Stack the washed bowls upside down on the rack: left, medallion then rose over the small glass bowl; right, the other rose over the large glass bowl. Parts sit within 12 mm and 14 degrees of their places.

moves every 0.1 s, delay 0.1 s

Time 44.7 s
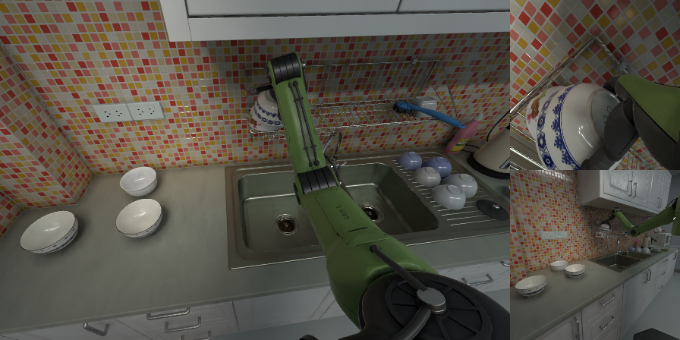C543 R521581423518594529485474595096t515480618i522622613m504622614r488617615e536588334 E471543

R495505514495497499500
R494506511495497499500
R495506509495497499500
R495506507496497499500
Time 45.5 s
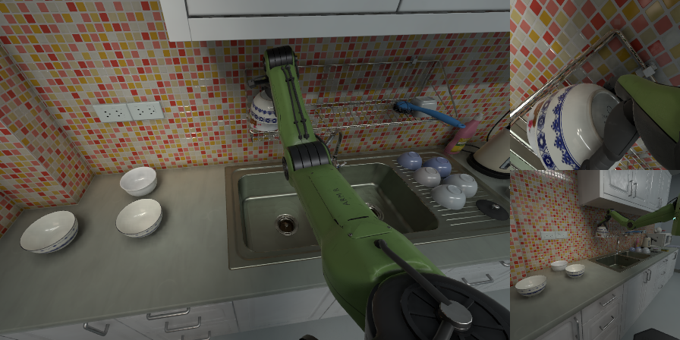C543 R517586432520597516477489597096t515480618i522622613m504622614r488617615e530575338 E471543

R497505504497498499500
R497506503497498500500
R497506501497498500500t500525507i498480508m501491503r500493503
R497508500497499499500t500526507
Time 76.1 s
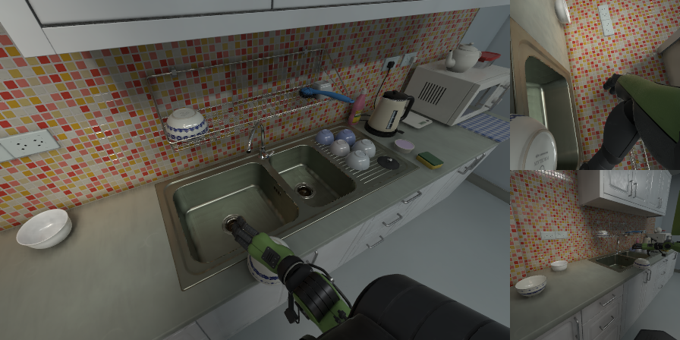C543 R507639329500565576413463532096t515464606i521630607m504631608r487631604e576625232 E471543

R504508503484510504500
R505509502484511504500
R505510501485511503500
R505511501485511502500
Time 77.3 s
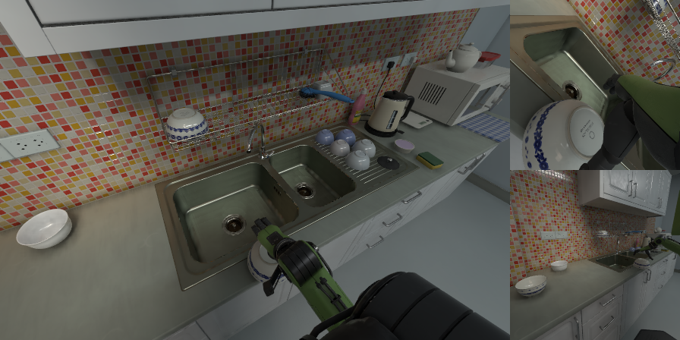C543 R515654328514598516448493585096t515464606i521630607m504631608r487631604e567633248 E471543

R503504499
hold
hold
hold
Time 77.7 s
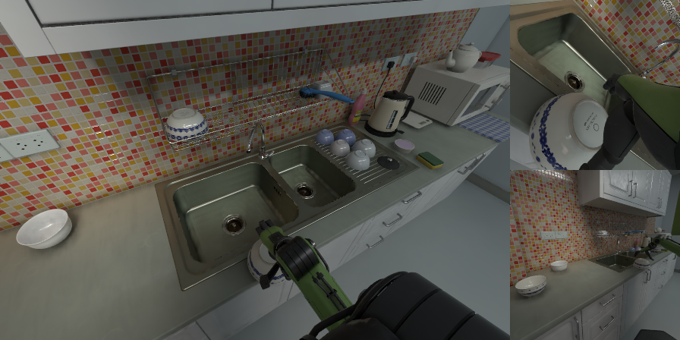C543 R516656327515599508455499589096t515464606i521630607m504631608r487631604e566634250 E471543

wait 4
R500504501
R500508501500499500500
R500514501501498500500
R500517501501498501500
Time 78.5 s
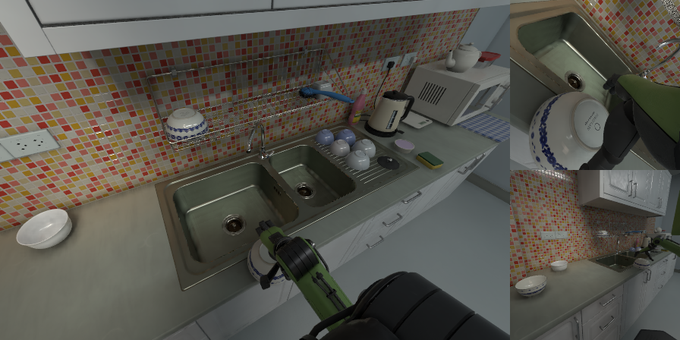C543 R516657327515598508455499589096t515464606i521630607m504631608r487631604e566633250 E471543

R501518500501498501500
R500516500
R500512500500499500500
R500509500500499500500
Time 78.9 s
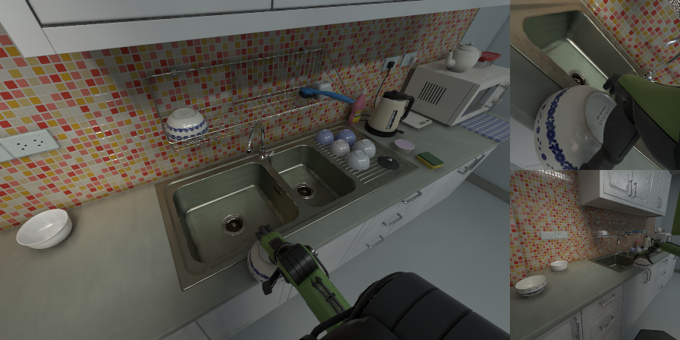C543 R516665328514598510452498588096t515464606i521630607m504631608r487631604e567633247 E471543

hold
hold
hold
hold
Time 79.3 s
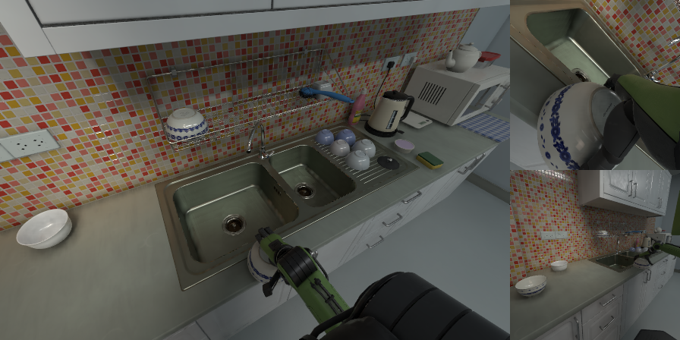C543 R516667328514598510452498587096t515464606i521630607m504631608r487631604e567633246 E471543

R500500500t500503504i500496504m500495504r500496504
Rt500504505i500495505r500495505
Rt500504504m500495504
Rt500504503i500499500m500495504r500495504
Rt500503502m500497502r500494504
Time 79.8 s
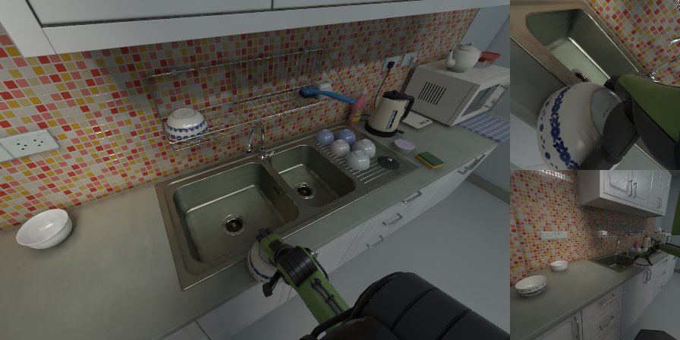C543 R516667328514598510451497587096t515468611i521627610m504626612r487626609e567633246 E471543

Rt500503502m500500499r500494504
Rt500503502m500501499r500495504
Ri500501499r500496503
Rt500502502r500496503
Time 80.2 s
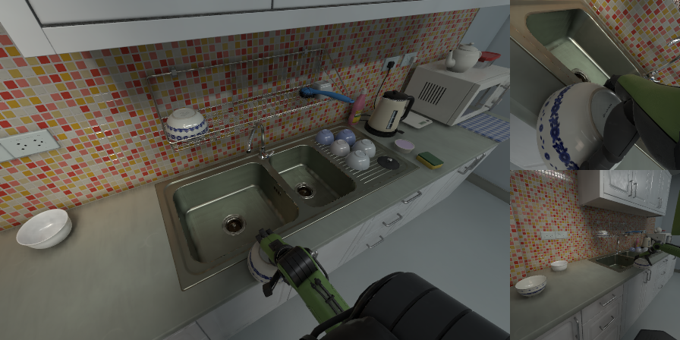C543 R516667328514598510451498587096t515472613i521627609m504626612r487620614e567633246 E471543

Rt500502501r500500499
Rt500502501i500501499r500501499
Rt500500499r500503498
Rt500504502i500497502m500497501r500502499
Rt500515506i499491505m500493502r500501499
Rt501528510i499485507m500490503r500499500
Rt501529509i499485507m500489504r500497501
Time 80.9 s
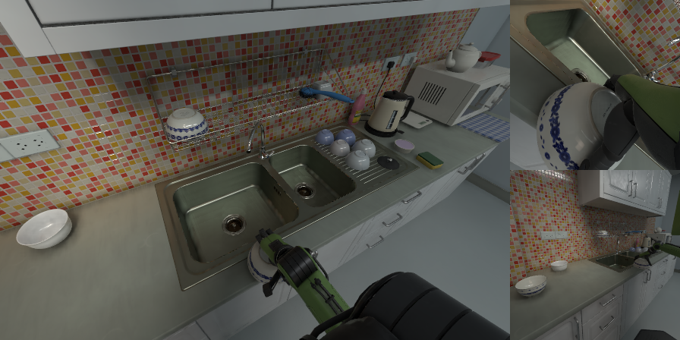C543 R516667328514598510451498587096t515477616i521626610m504625612r487622612e567633246 E471543

Rt501525508r500496502
Ri499484507m501487504
hold
Rt501521506r501498501
hold
R499500501
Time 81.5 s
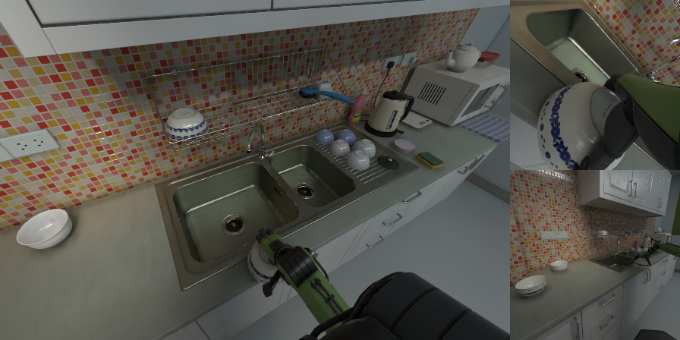C543 R516667327514598510452498587096t515482618i521625610m504625613r487620613e567633246 E471543

R498495505
R495489509500501500500
R493483512500502500500t500523506i499482508m500486505r500495502
R492480513500502500500
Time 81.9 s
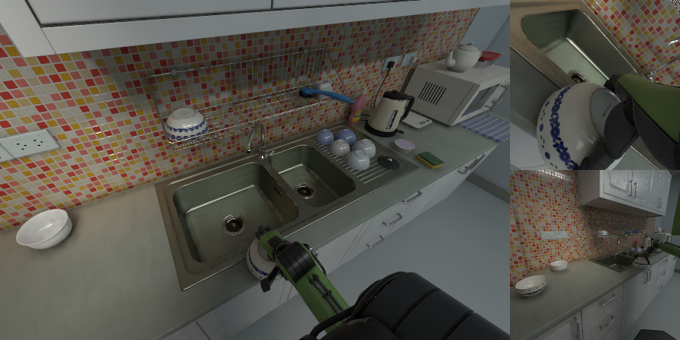C543 R515664330514598510453498588096t515482618i521625610m504624613r487620613e566633248 E471543

R492479513500502500500
R492479513500502500500
R493482511500502500500
R495487509
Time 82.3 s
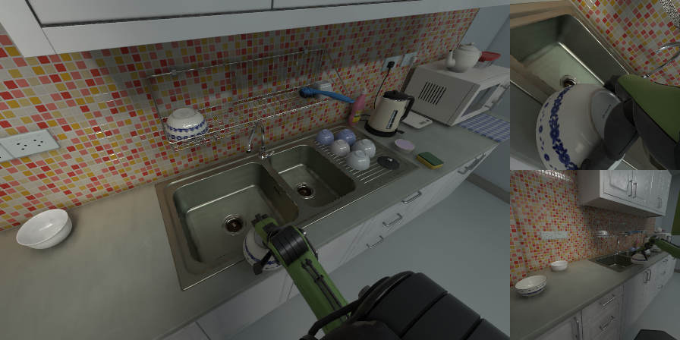C543 R512655336515598510455498589096t515481618i521623611m504623614r487618614e560636256 E471543

R497492505
hold
hold
hold
B500500504
